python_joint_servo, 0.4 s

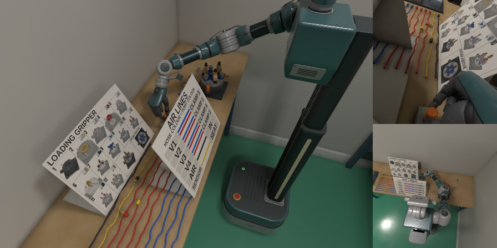R joints 58 0 -71 46 92 -59 -39, 555 173 72, -29 8 -95, 27 96 0, 5, tips 15 32 124, 16 60 126, 7 44 71, -10 40 64, -21 39 57. Torso joints 814. Base. Camera 189 899 884, 23 -64 -73, -94 -33 0
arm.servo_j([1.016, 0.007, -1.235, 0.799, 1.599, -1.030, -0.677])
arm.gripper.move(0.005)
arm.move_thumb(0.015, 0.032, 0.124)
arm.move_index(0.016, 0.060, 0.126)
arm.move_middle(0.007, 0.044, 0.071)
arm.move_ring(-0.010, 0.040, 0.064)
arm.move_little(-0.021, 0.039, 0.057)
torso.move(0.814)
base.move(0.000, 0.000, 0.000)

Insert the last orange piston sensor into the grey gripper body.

arm.servo_j([1.113, 0.215, -1.245, 1.197, 1.587, -1.080, -0.365])
arm.gripper.move(0.000)
arm.move_thumb(0.016, 0.043, 0.120)
arm.move_index(0.018, 0.048, 0.121)
arm.move_middle(0.007, 0.044, 0.066)
arm.move_ring(-0.009, 0.040, 0.059)
arm.move_little(-0.021, 0.040, 0.053)
